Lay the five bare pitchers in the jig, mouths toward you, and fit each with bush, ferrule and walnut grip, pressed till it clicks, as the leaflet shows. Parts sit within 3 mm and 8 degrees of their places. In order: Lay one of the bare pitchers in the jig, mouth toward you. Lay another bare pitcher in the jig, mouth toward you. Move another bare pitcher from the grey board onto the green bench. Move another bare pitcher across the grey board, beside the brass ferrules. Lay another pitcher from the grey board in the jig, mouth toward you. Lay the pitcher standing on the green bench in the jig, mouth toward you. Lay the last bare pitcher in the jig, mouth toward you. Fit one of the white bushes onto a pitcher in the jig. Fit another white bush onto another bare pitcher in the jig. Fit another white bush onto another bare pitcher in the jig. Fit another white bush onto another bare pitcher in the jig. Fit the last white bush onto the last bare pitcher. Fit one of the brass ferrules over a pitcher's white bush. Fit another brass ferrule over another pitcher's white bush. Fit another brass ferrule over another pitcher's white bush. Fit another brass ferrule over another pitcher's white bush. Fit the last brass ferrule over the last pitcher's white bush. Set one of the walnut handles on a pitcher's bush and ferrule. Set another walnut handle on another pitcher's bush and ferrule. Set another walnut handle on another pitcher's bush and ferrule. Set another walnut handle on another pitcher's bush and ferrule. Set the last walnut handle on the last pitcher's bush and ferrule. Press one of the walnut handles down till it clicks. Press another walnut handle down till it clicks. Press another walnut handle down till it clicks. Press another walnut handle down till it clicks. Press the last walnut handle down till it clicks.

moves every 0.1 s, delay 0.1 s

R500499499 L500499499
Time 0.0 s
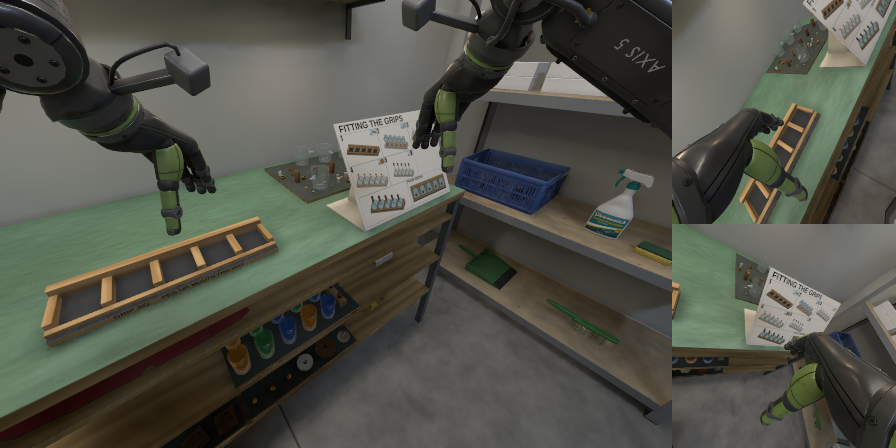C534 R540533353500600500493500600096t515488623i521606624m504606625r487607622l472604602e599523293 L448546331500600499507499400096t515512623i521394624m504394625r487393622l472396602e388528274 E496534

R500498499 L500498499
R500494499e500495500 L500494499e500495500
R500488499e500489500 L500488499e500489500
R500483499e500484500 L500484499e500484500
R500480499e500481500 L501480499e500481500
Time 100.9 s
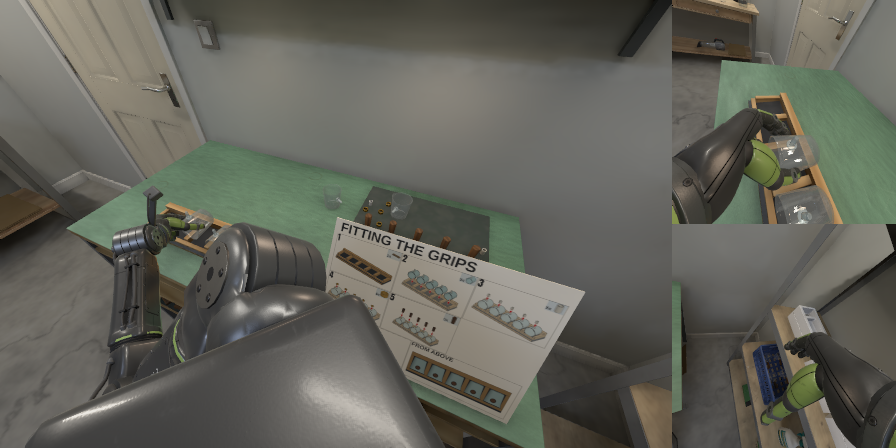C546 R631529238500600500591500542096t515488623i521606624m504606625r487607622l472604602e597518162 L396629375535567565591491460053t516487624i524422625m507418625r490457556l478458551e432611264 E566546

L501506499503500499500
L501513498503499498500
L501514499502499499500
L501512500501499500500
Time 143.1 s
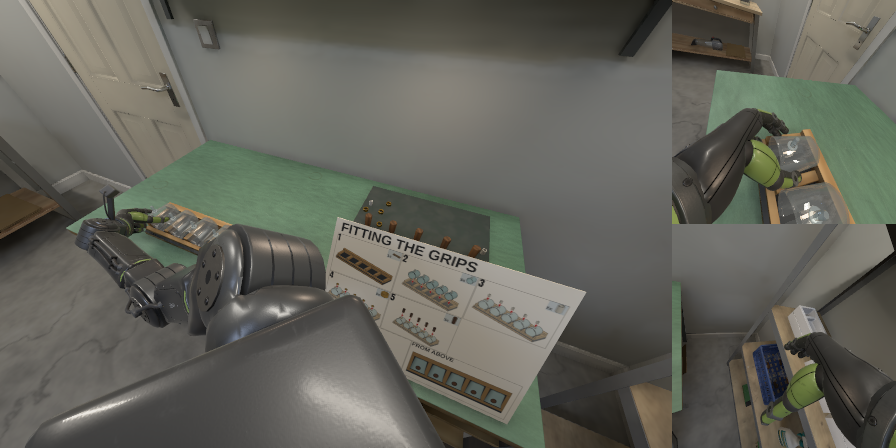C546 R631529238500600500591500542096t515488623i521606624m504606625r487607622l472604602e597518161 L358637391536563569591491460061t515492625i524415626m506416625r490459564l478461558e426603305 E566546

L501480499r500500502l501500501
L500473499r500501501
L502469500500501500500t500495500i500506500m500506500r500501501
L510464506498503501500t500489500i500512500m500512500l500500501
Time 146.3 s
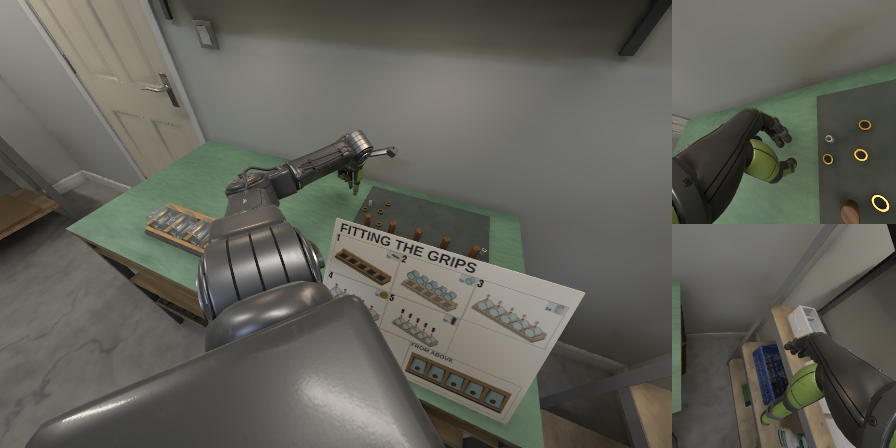C546 R631529238500600499591500542096t515488623i521606624m504606625r487607622l472604602e596518161 L522633420500600495509495401024t515472624i524434625m506433625r490460567l479461560e464587352 E566546

L527516500504502499500
L513517499502501499500
L504512499
L500506499
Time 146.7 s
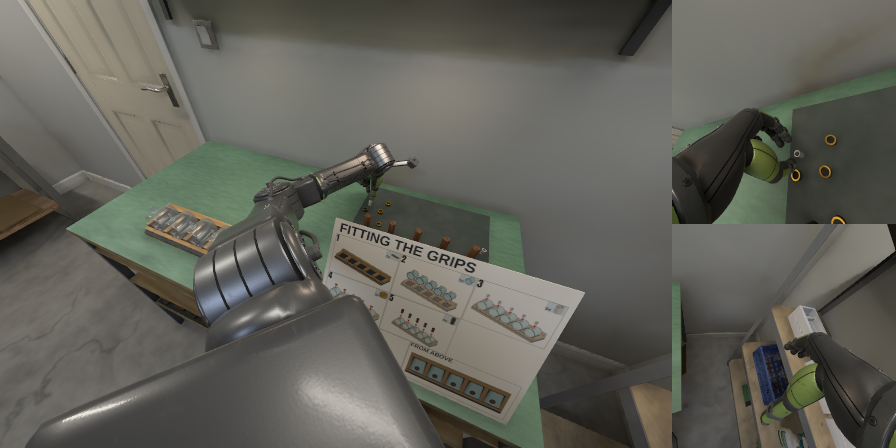C546 R631529238500600499591500542096t515488623i521606624m504606625r487607622l472604602e596518161 L531640420500600499506499400024t515472624i524434625m506433625r490460567l479461560e470592350 E566546

L500502499
L499500499
hold
hold
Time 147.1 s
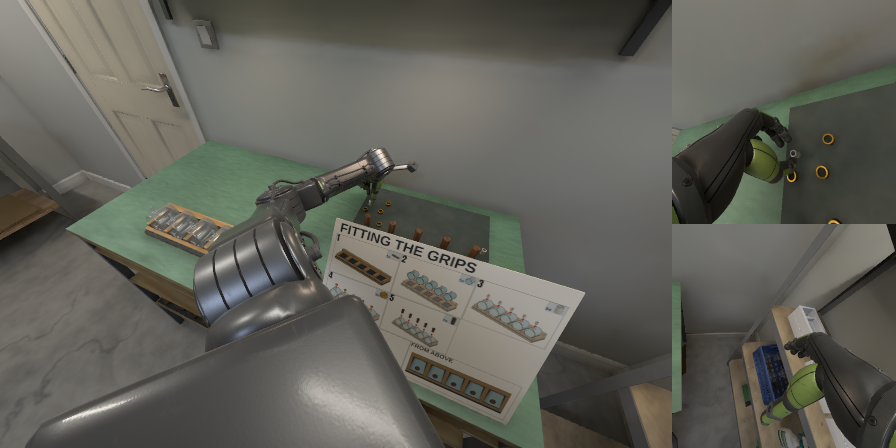C546 R631529237500600500591500542096t515488623i521606624m504606625r487607622l472604602e596518161 L532641420500600500506500400024t515472624i524434625m506433625r490460567l479461560e471593350 E566546

hold
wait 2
L498498498
hold
hold
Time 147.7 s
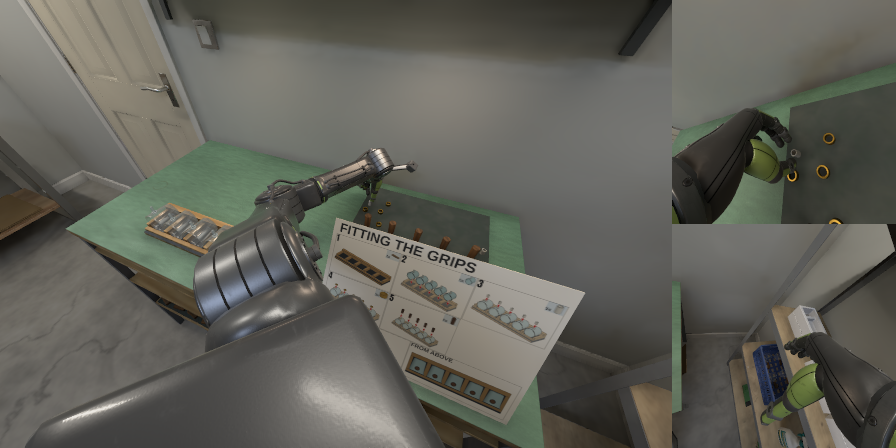C546 R631529237500600500591500542096t515488623i521606624m504606625r487607622l472604602e596518161 L531641420500600500506500400024t515472624i524434625m506433625r490460567l479461560e470593350 E566546

hold
Le499495502
Le496486507
Le495480509
Le497479509
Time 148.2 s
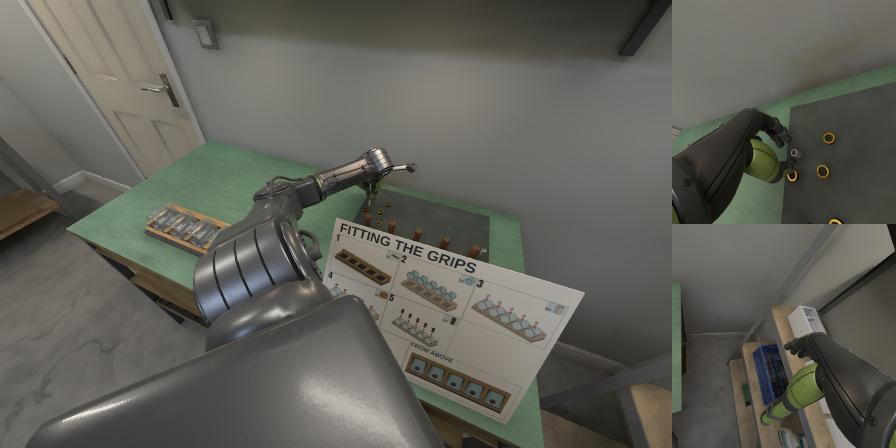C546 R631529237500600499591500542096t515488623i521606624m504606625r487607622l472604602e596518161 L531641420500600500506500400024t515472624i524434625m506433625r490460567l479461560e468587353 E566546

Le498479508
Le500481508
Le500482507
Le501484506
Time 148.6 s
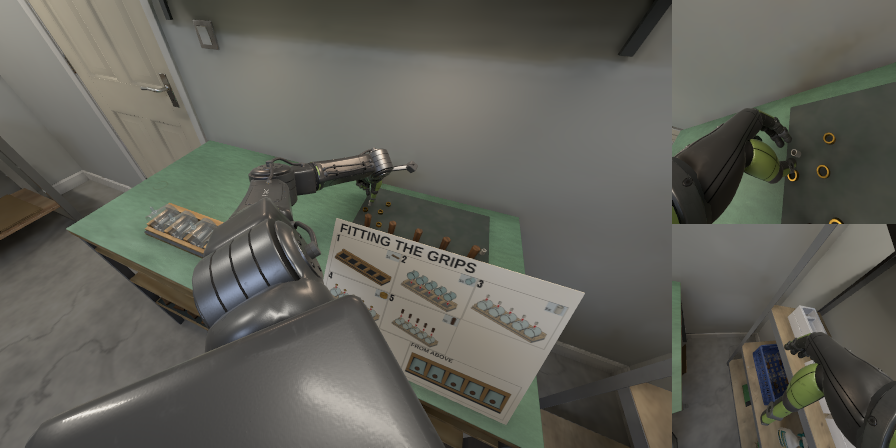C546 R631529237500600500591500542096t515488623i521606624m504606625r487607622l472604602e596519161 L531641420500600500506500400024t515472624i524434625m506433625r490460567l479461560e468578356 E566546

Le502485505
L500498499e503488504
Le502488503
L500498499e502487503
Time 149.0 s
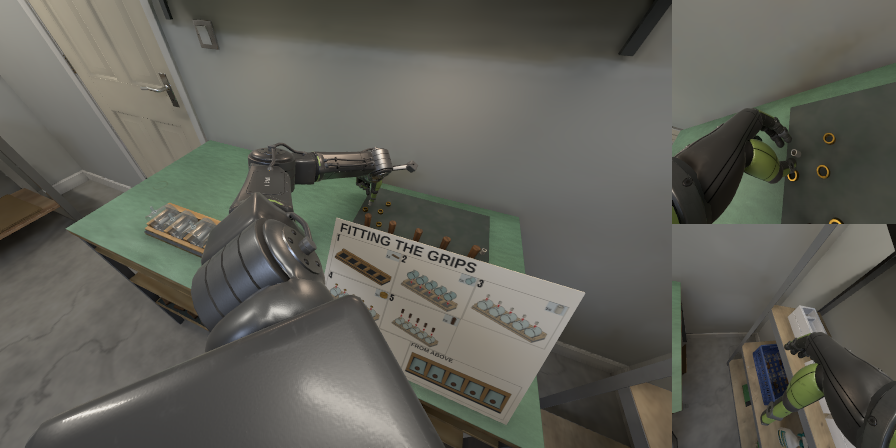C546 R631529237500600500591500542096t515488623i521606624m504606625r487607622l472604602e596518161 L531641420500600499506499400024t515472624i524434625m506433625r490460567l479461560e468572358 E566546

L500497499501500500500e503489503
Le502490502
hold
Le503493502
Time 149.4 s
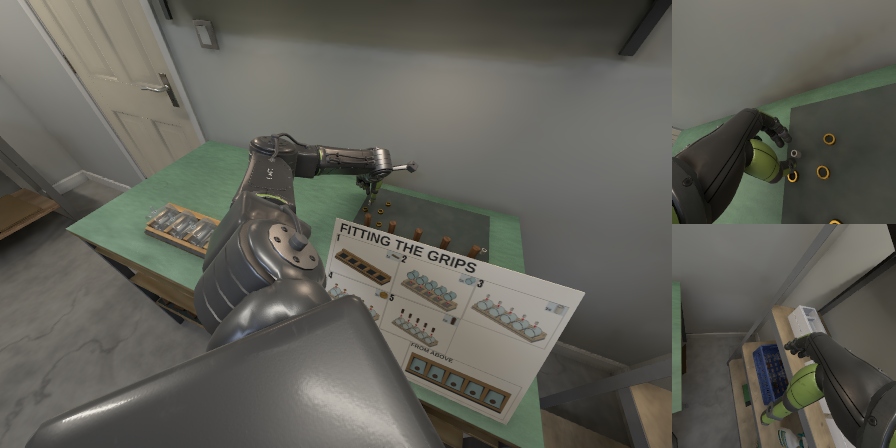C546 R631529237500600500591500542096t515488623i521606624m504606625r487607622l472604602e596518161 L531641420500600500506500400024t515472624i524434625m506433625r490460567l479461560e469568359 E566546

hold
hold
hold
hold
L500504499
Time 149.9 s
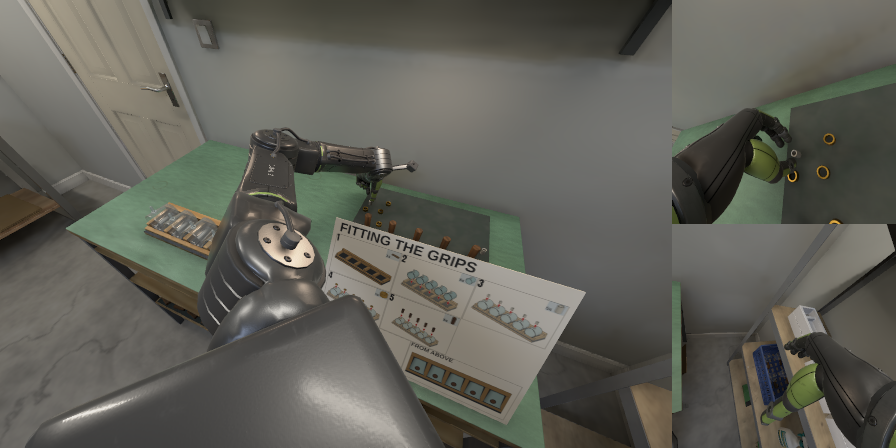C546 R631529237500600500591500542096t515488623i521606624m504606625r487607622l472604602e596518161 L531641420500600500506500400024t515472624i524434625m506433625r490460567l479461560e470566359 E566546

L500510499
L499512499
L499511499
L500509499
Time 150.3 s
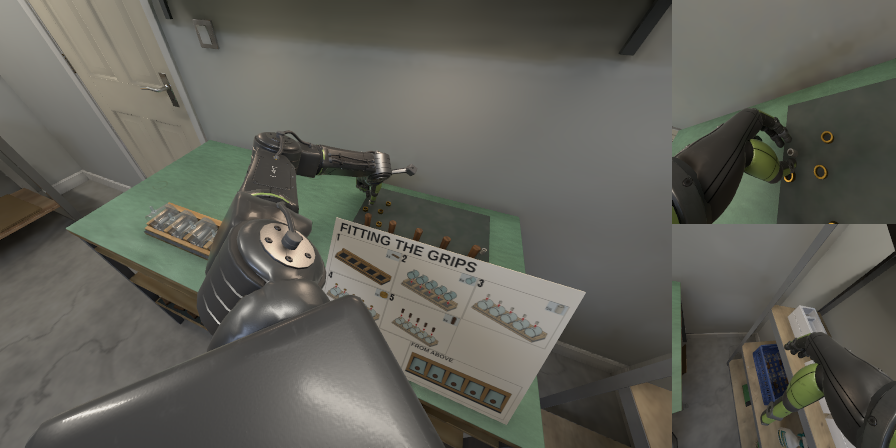C546 R631529237500600500591500542096t515488623i521606624m504606625r487607622l472604602e596518161 L531646420500600500506500400024t515472624i524434625m506433625r490460567l479461560e471568359 E566546

L500506499
L499503499
hold
hold
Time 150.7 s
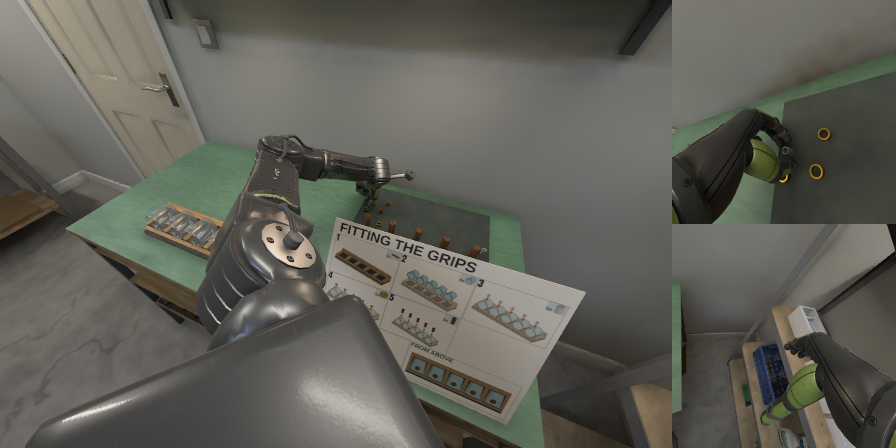C546 R631529237500600500591500542096t515488623i521606624m504606625r487607622l472604602e596518161 L531649420500600500506500400024t515472624i524434625m506433625r490460567l479461560e472569359 E566546

Lt500495500i500504500m500505500
hold
Li500504500m500505500
Lt500496500i500504500m500505500
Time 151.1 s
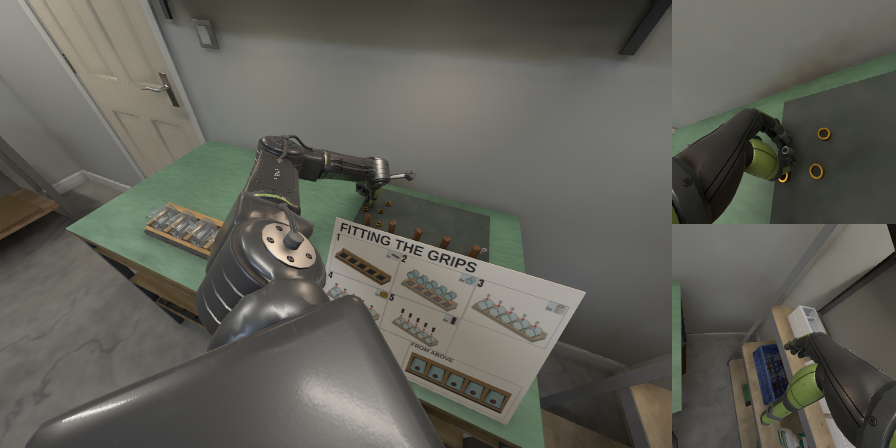C546 R631529237500600500591500542096t515488623i521606624m504606625r487607622l472604602e596518161 L531649420500600500506500400015t515468624i524437625m506438625r490460567l479461560e472569359 E566546

Lt500496500i500504500m500505500
Li500505500m500505500
Lt500496500i500505500m500505500
Lt499498500i500505500m500503500
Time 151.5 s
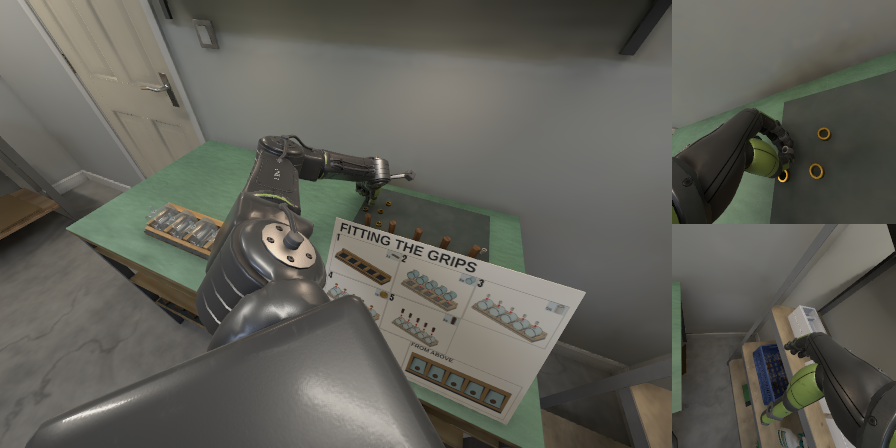C546 R631529237500600500591500542096t515488623i521606624m504606625r487607622l472604602e596518161 L531649420500600500506500400007t516465625i524443625m506444626r490460567l479461560e472569359 E566546

Lt499501500i500505500m500499500
Lt500495498i499501499m500502498r500500499
Lt501489496i499502498m500505497r500500497l500500498
Lt502488496i499502498l500500497
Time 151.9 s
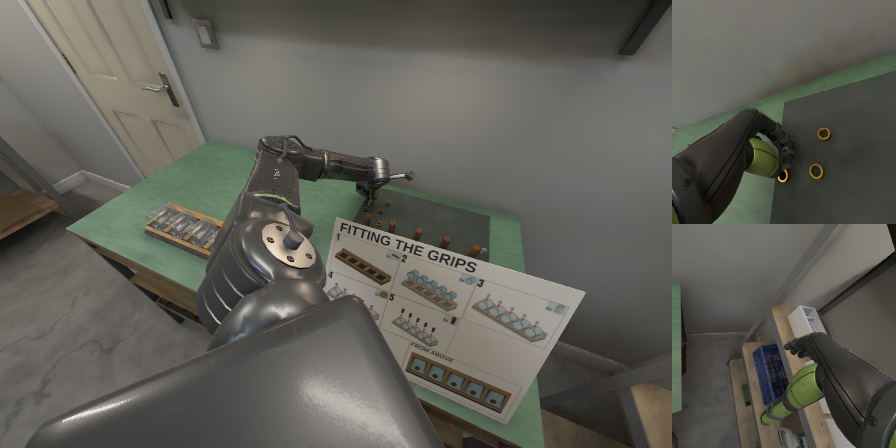C546 R631529237500600500591500542096t515488623i521606624m504606625r487607622l472604602e596518161 L531649420500600500506500400005t515464624i524444625m507444625r490460565l479461559e472569359 E566546

Lt501490497i499504499m499506498r500500497
Lr500500497l501500497
Lr500500497
Li499505498r500500497l501500498
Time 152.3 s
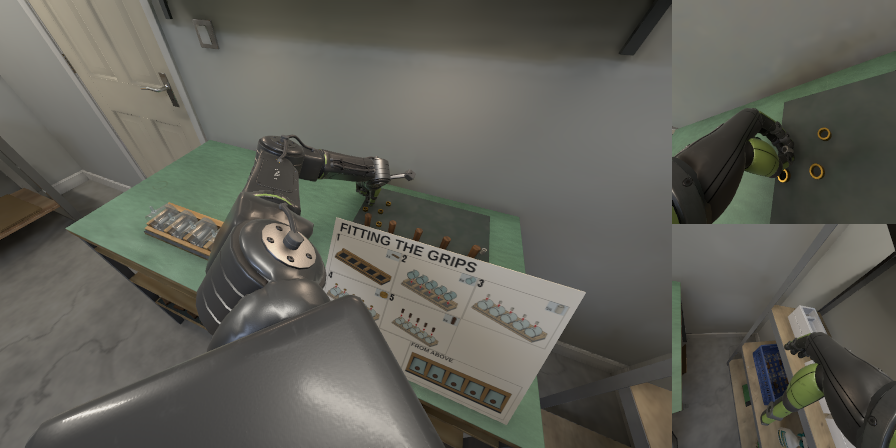C546 R631529237500600500591500542096t515488623i521606624m504606625r487607622l472604602e596518161 L531649420500600500506500400004t516463624i524444626m506445625r490460562l479461556e472569359 E566546

Lr500500497l500500498
L500496499
L499488498t500493498i499503499m500504498r500499497l500500498
L499476498l500499498
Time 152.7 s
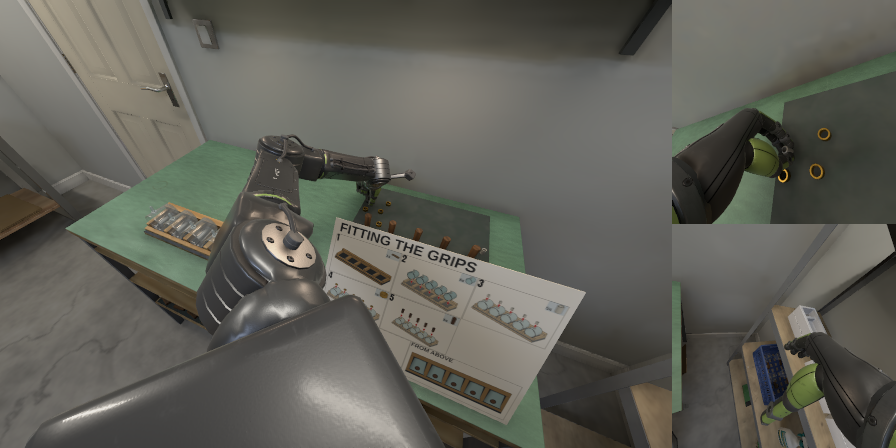C546 R631529237500600499591500542096t515488623i521606624m504606625r487607622l472604602e596518161 L531647420500600500506500400004t516463624i523444625m506445625r490460559l479461553e471569359 E566546

L499462499t500494498
L498451499m500503499r499498499
L489446497498499501500i500503499l500499500
L478447495497497502500
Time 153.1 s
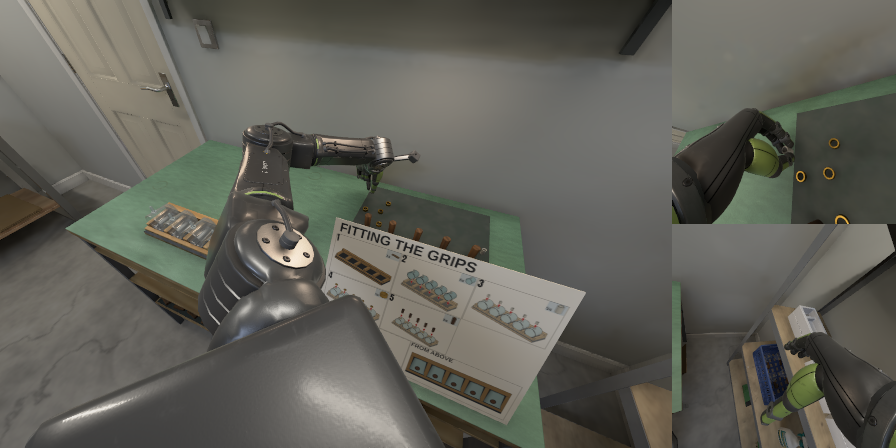C546 R631529237500600499591500542096t515488623i521606624m504606625r487607622l472604602e596518161 L529628420500600499507499400004t516463624i523444625m506445625r490458557l479459552e465562359 E566546

L463460492496495503500t500493498m500504498
L449475489494494504500t500492498i499504499m500505498
L442484488493493505500r500499499l500499499
L440488488493492505500
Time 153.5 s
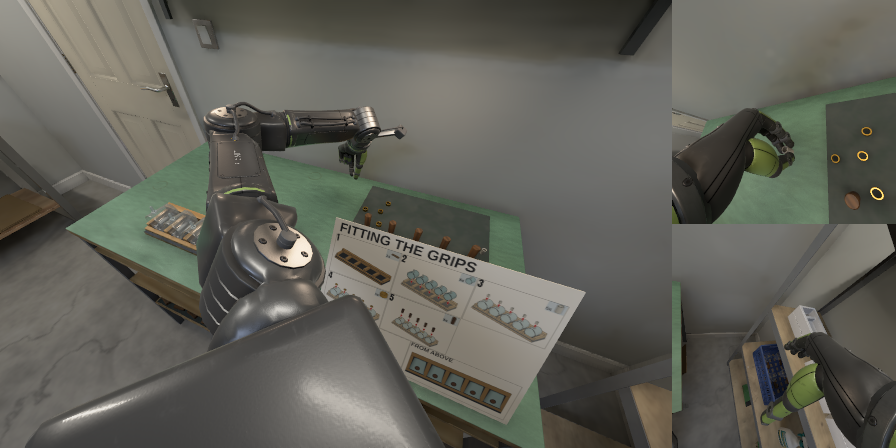C546 R631529237500600500591500542096t515488623i521606624m504606625r487607622l472604602e596518161 L509615416494599492516493402004t516463624i524444625m506445625r490457557l478458552e451552355 E566546

L440490488493492505500m500504498
L440491488494492504500e470481481
L440491488495491504500e472484480
L440492488496491504500e475482479
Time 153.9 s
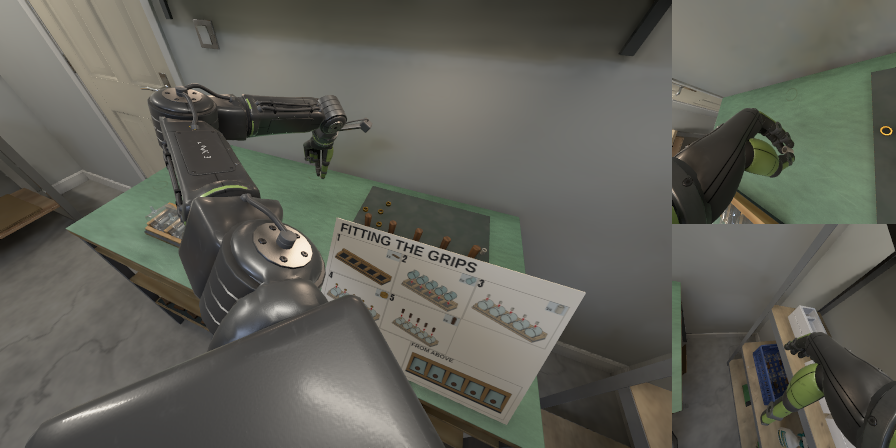C546 R631529238500600500591500542096t515488623i521606624m504606625r487607622l472604602e596518161 L483611410490598482530486406004t515463624i524444625m506445625r490457556l478458551e438543346 E566546

L440494488498491504500e476482477
L440494488499491504500e477484476
L440494489499490503500e479486476
L440495489499490503500e482486476
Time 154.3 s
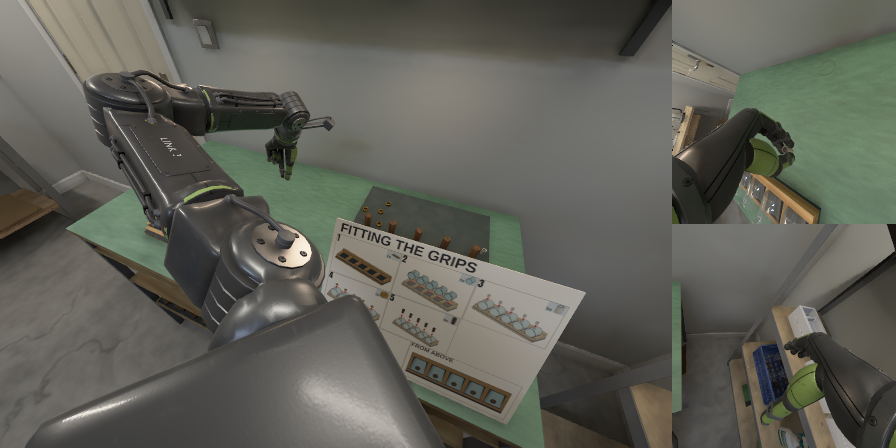C546 R631529238500600500591500542096t515488623i521606624m504606625r487607622l472604602e596519161 L456609405488597478543485411004t515463624i524444625m506445625r490457556l478458551e428536335 E566546

L439496489500490503500e483489476
L439496489502490502500e484491476
L439497490503489501500e485493476
L439499490503489501500e486497477
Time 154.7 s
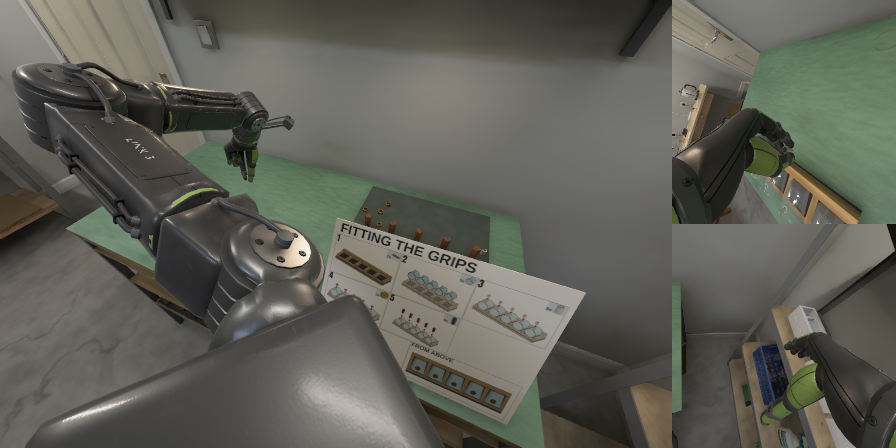C546 R631529238500600500591500542096t515488623i521606624m504606625r487607622l472604602e597518161 L429608401489597478557488419004t515463624i524444625m506445625r490457556l478458551e421531325 E566546

L439499490504489501500e487501480
L440499490505488501500
L440500490505488500500
L439502490506488500500
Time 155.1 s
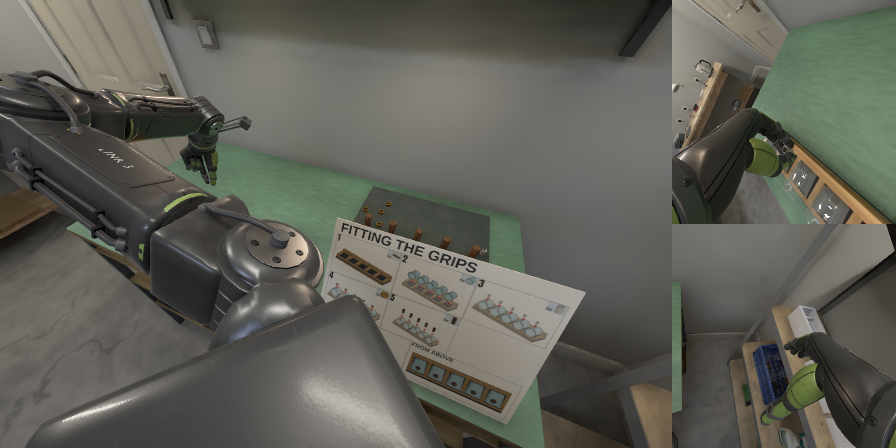C546 R631529238500600500591500542096t515488623i521606624m504606625r487607622l472604602e597518161 L403608397492598483571493430004t515463624i524444625m506445625r490457556l478458551e415532316 E566546

L439503490507487499500
L440503490507487498500
L442503491507488498500
L446503492508488498500
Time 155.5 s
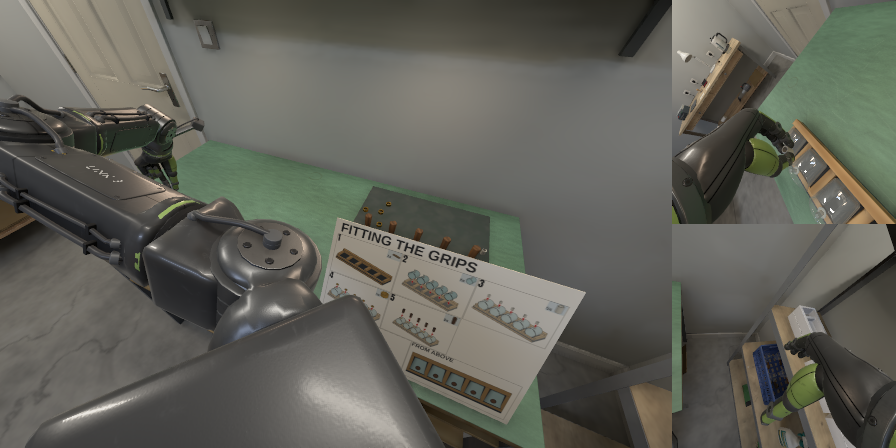C546 R631529238500600500591500542096t515488623i521606624m504606625r487607622l472604602e597518161 L376610393498600492583497444004t515463624i524444625m506445625r490457556l478458551e412539311 E566546

L455503493507490499500
L465503494505492499500
L480505497503495500500
L492507499
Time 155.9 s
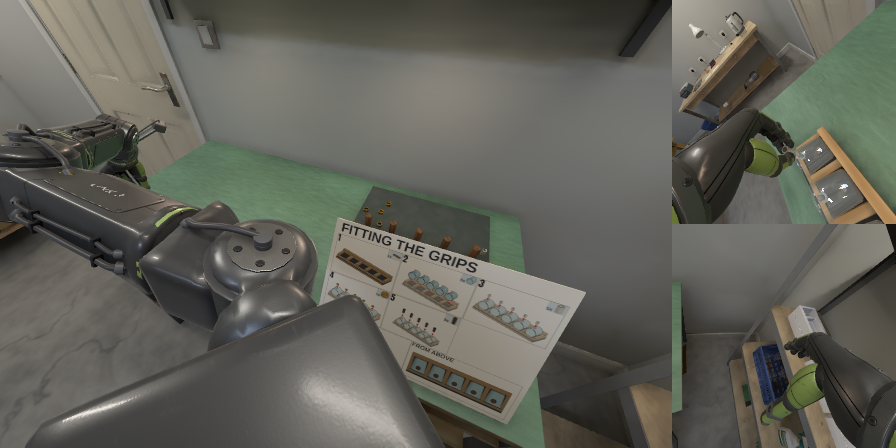C546 R632529238500600500591500542096t515488623i521606624m504606625r487607622l472604602e597519161 L360613391500600499589499455004t515463624i524444625m506445625r490457556l478458551e411546311 E566546

L498505500
L500502499
hold
Lt499493498i499504498
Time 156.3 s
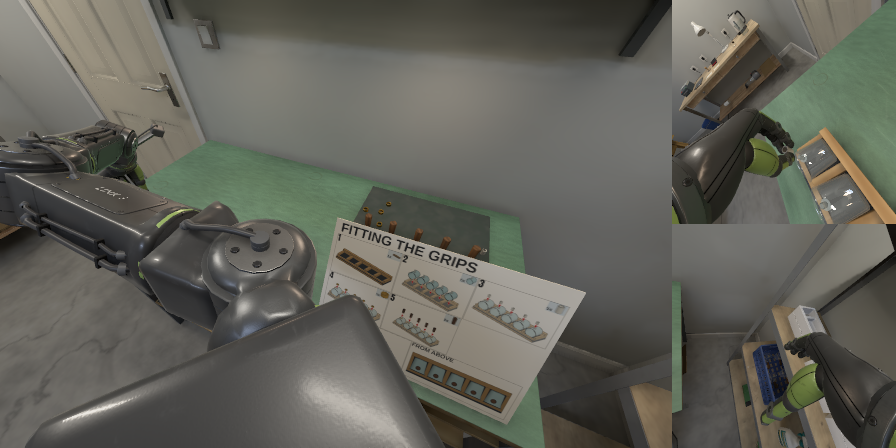C546 R632529238500600500591500542096t515488623i521606624m504606625r487607622l472604602e597519161 L359615391500600500589500455004t515463624i524444625m506445625r490457556l478458551e411547311 E566546

hold
hold
hold
hold
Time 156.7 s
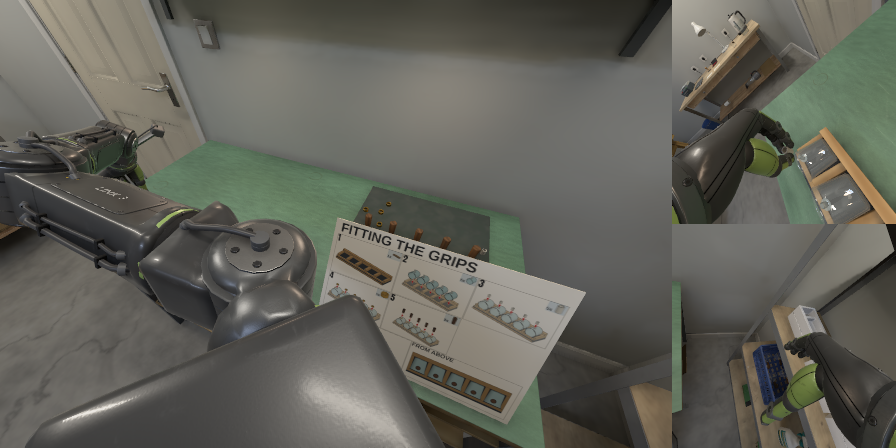C546 R632529238500600500591500542096t515488623i521606624m504606625r487607622l472604602e597519161 L359615391500600500589500455004t515464624i524445625m506445625r490457556l478458551e411547311 E566546

hold
L503499500
hold
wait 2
L502504498501499502500
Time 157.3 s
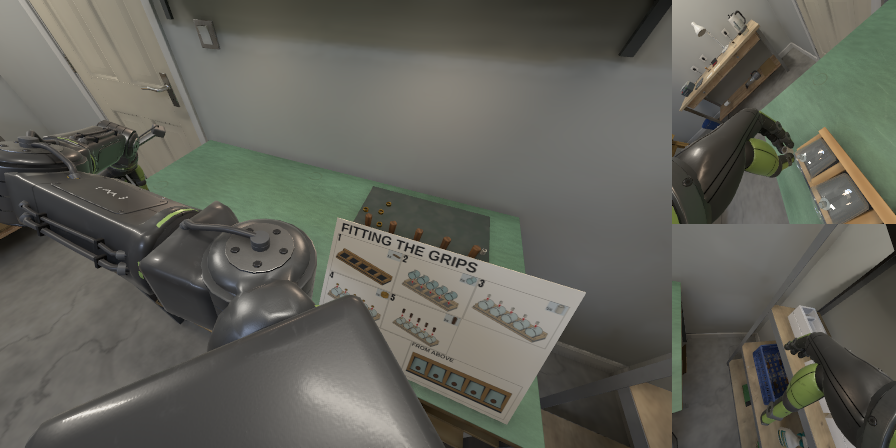C546 R631529238500600500591500542096t515488623i521606624m504606625r487607622l472604602e597518161 L359615391500600500589500455004t515464624i524445625m506445625r490457556l478458551e411547312 E566546

L502509497503499504500
L502511497503500504500
L502511498
L502509499500500501500t501492498i499503499
